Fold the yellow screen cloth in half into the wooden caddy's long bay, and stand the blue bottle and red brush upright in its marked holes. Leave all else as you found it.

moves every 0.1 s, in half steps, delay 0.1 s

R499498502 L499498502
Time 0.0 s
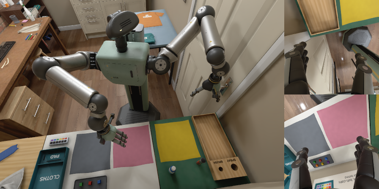C555 R451683306500600501599500483126t500425645i523574647m500574647r477574647e395595354 L590679369500600500401500517126t500576645i523426647m500426647r477426647e581592443

Li500498499r500498499
Li500490495r500490495
Li500486493r500486493
L497498503i500480489r500480489
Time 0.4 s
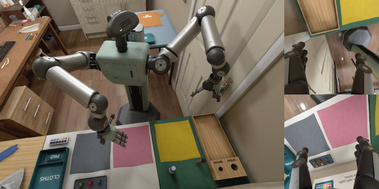C555 R451683306500600501599500483126t500425645i523574647m500574647r477574647e395595354 L591679369500600500401500517126t500576645i523418643m500426647r477418643e581592443

Li500485491r500485491
Li500487491r500487491
Li500492493r500492493
Li500494495r500494495
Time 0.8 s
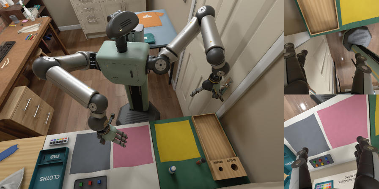C555 R451683306500600501599500483126t500425645i523574647m500574647r477574647e395595354 L590679369500600500401500517126t500576645i523400632m500426647r477400632e581592443

hold
Ri500503499r500503499
Ri500511495r500511495
Ri500517491r500517491
Ri500519489r500519489
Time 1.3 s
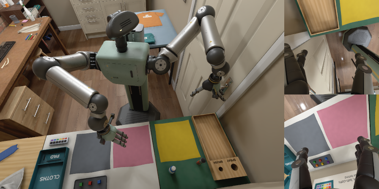C555 R451683306500600501599500483126t500425645i523580644m500574647r477580644e395595354 L590679369500600500401500517126t500576645i523397629m500426647r477397629e581592443

Ri500516489r500516489
Ri500512491r500512491
Ri500508493r500508493
Ri500505496r500505496
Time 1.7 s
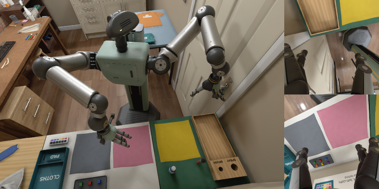C555 R451683306500600501599500483126t500424645i523599632m500574647r477599632e395595354 L590679369500600500401500517126t500576645i523397629m500426647r477397629e581592443

hold
R491500505500494500500t500504500m500496500 L495498498500498500500t500496500m500504500
R481502507500486500500t500507500m500493500 L489496491500496500500t500493500m500508500
R466504511500474500500t500510500m500491500 L480492477500490500500t500490500m500510500
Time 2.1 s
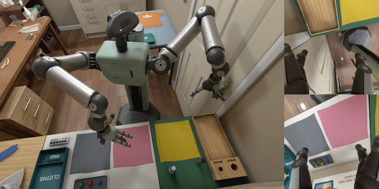C555 R450684306500600501599500487126t500427645i523603629m500571647r477603629e394594355 L590678368500600500401500516126t500573645i523397629m500429647r477397629e582592442

R450506517498458499500t500511500m500490500 L466490463500482500500t500490500m500510500
R440508521498450499500t500509500m500490500 L452488447500476500500t500491500m500510500
R435508521500448500500t500508499m500489499 L438484434498470499500t500492500m500510500
R438508520500446500500t500506499m500489499 L430482433498466499500t500494500m500511500
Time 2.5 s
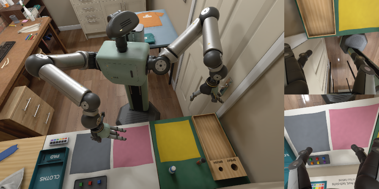C555 R439685310500600500598500518102t500439646i523603629m500558647r477603629e383593359 L581676358500600500400500501102t500562646i523397629m500442647r477397629e586590431

R437508522500446500500t500506500m500489500e459486527 L422482434500462500500t500494499m500511500
R439508523500446500500t500507500m500490500 L416482438500462500500t500493499m500511500
R438508525500446500500t500508500m500489500 L411482444500462500500t500493499m500511500
R436510524500446500500t500509500m500489500 L406482451500460500500t500492500m500511500
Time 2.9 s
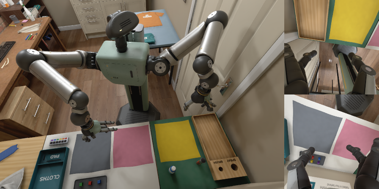C555 R426687314500600500583500556082t500445645i523603629m500545646r477603629e373590365 L564673344501600500404501473082t500554645i523397629m500455647r477397629e588587412

R436510524499446502500t500509499m500495500 L403480458497460501500t500491500m500505500
R438510525499446502500t500509499m500495500 L400480468497462501500t500491500m500505500
R437508526500446500500t500509500e454506528 L397480475499462502500t500491500e470478431
R438508525500448500500t500509500e451516526 L397482484500462500500t500491500m500502500e472484432
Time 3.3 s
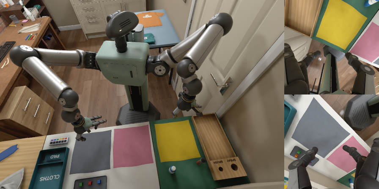C555 R413690319500600500553500585064t500455645i523603629m500537646r477603629e363590372 L543669335501600501416501446065t500545645i523397629m500463647r477397629e582581397

R438510525500446500500t500503500i500499501m500492499r500499501e446526522 L394482491500462500500t500498500m500507499e472488432
R440508525500446500500t500512498i500495504m500477495r500495504e449524525 L393482499497464501500t500488498i500503503m500523494r500503503e469490433
R437508526499446502500t500502500i500499500m500501500r500499500e455516530 L392482506497464501500t500498500i500501500m500499500r500501500e466492434
R438508529499446502500t500501500i500501499r500501499 L397484514499466502500t500498500e462494434
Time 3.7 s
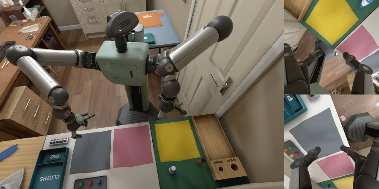C555 R399692324500600500515500599041t500464644i523600631m500523644r477600631e351595379 L520665333501600500434501425042t500537645i523398630m500477644r477398630e574578382

R441508528500446500500t500498501e456522533 L399484518499468502500i500498498r500498498e457494436
R442508526500446500500m500506501e455530532 L409486520499472502500e457498441
R441512528499446502500 L424490518500478500500e459496455
R452508522499456502500 L446492513500484500500
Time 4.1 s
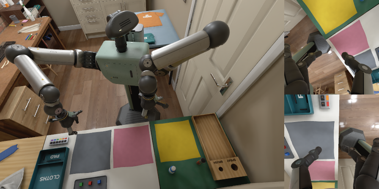C555 R386694329501600500474500597054t500463645i523603629m500535646r477603629e341600388 L499662337501600500453500412054t500537645i523397629m500465647r477397629e565577370

R468502516500470500500 L467494509499490502500
R484500510502484501500 L486496507
R496500505501494503500
R502498501
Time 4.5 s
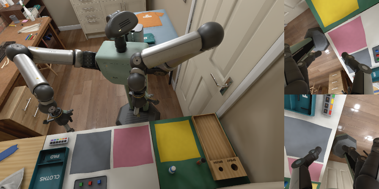C555 R379695332501600500456500590055t500463645i523603629m500535647r477603629e339601391 L492661338500600500458500409054t500537645i523397629m500465647r477397629e562576369

hold
L501498503500498500500
L501498503
L501498503500500500500
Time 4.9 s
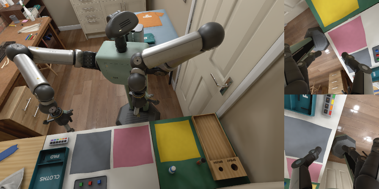C555 R379695332500600500456500590055t500463645i523603629m500535647r477603629e339601391 L492661338500600500459500409054t500537645i523397629m500465647r477397629e562576369

R501498503
L502500501
R501498503
hold
hold
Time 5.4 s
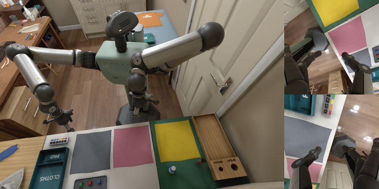C555 R379695332500600500456500590055t500463645i523603629m500535647r477603629e339601391 L492661338500600500459500409054t500537645i523397629m500465647r477397629e562576369

hold
B501500505
R501498503 B502500513
B503501522
B505501529
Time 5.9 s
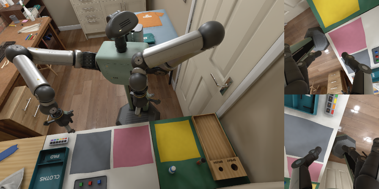C555 R383695329500600500452500588055t500463645i523603629m500535647r477603629e340601386 L495661338500600500462500408054t500537645i523397629m500465647r477397629e564576372

B506501537
B507502544
B509502552
B510502558
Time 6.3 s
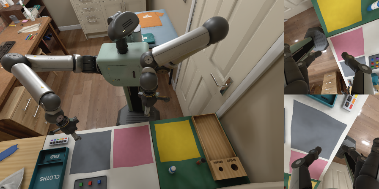C555 R398695315500600500441500581055t500463645i523603629m500535647r477603629e348601366 L508661340500600500475500403054t500537645i523397629m500465647r477397629e572576382

B510502564
B511503568
B512503573
B512503576
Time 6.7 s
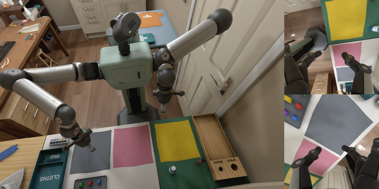C555 R424695299500600500426500567055t500463645i523603629m500535647r477603629e365601338 L527661345500600500495500400054t500537645i523397629m500465647r477397629e580576399

B512503580
B513504581
B513504582
B513503582
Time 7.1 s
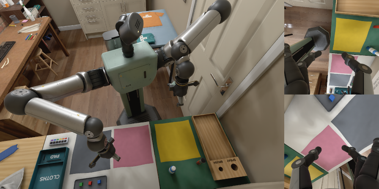C555 R459695286500600500412500547055t500463645i523603629m500535647r477603629e392601310 L547661357500600500519500402054t500537645i523397629m500465647r477397629e586576423

B513503581
B513503580
B512503575
B512503571
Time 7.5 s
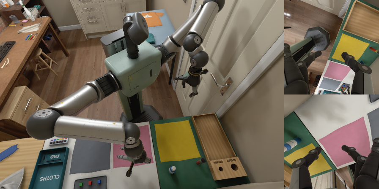C555 R495695283500600500403500524055t500463645i523603629m500535647r477603629e424601290 L564661372500600500543500410054t500537645i523397629m500465647r477397629e586576446

B511503568
B510502564
B509502557
B508502551
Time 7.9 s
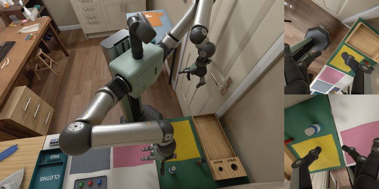C555 R525695287500600500400500505055t500463645i523603629m500535647r477603629e454601280 L574661388500600500559500420054t500537645i523397629m500465647r477397629e581576464

R499498502 B507502543
B506501537
B505501528
B503500520
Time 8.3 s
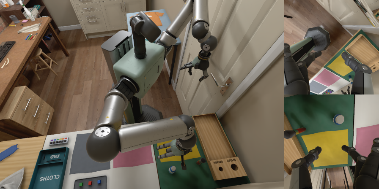C555 R541695292500600500400500493055t500463645i523603629m500535647r477603629e471601277 L579661398500600500568500427054t500537645i523397629m500465647r477397629e577576474

B502500512
hold
hold
L489494506498504505500 B500500500
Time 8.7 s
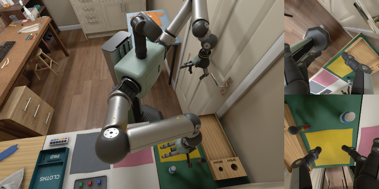C555 R544695293500600500400500491055t500463645i523603629m500535647r477603629e475601276 L580661400500600500570500428054t500537645i523397629m500465647r477397629e576576476

L477488512496510514500
L464478525490518526500
L458464540484522535500
L464438559477514531500
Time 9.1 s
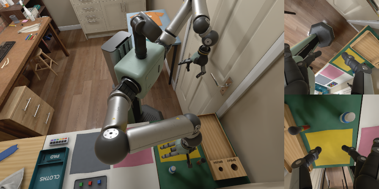C555 R544695293500600500400500491055t500463645i523603629m500535647r477603629e475601276 L572656404482598494560506420054t500537645i523397629m500465647r477397629e577582488

L478416571473500521500
L495404573474480504500e462558602
L507400567476462489500
L509408561479454484500e437532570
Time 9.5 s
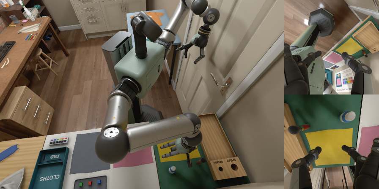C555 R544695293500600500400500491055t500463645i523603629m500535647r477603629e475601276 L571637419480594472569493428054t500537645i523397629m500465647r477397629e569595511

L511416558477450483500e427526563
L508432554478454486500e431528554
L507442552476460489500e434532549
L505448551476464491500e434536544
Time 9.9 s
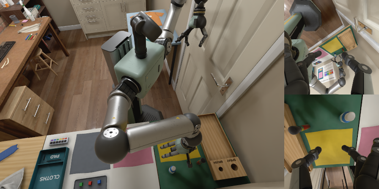C555 R544695293500600500400500491055t500463645i523603629m500535647r477603629e475601276 L574621431501588452587475457054t500537645i523397629m500465647r477397629e555603524

L503452552475466493500e434544543
L498454552472468494500e436550539
L496460551471470496500e444558536
L496468553468476498500e456570533
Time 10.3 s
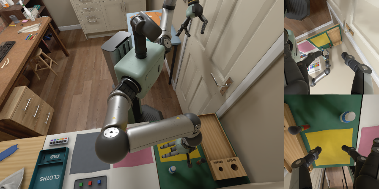C555 R544695293500600500400500491055t500463645i523603629m500535647r477603629e475601276 L575611442518575436593466486054t500537645i523397629m500465647r477397629e542614533

L496470553467478500500e465576528
L494474552466480502500e475578521
L495478550463484503500e481584518
L495478550462486502500e478588514
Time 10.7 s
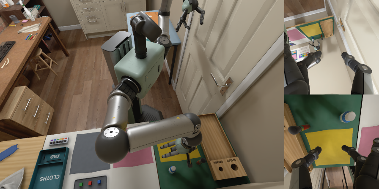C555 R544695293500600500400500491055t500463645i523603629m500535647r477603629e475601276 L574605453527556422594467509054t500537645i523397629m500465647r477397629e536632538

L495480548461488504500e471590511
L494486548460490506500e463592503
L494486548457496507500e462600496
L498486543451504511500e468608488
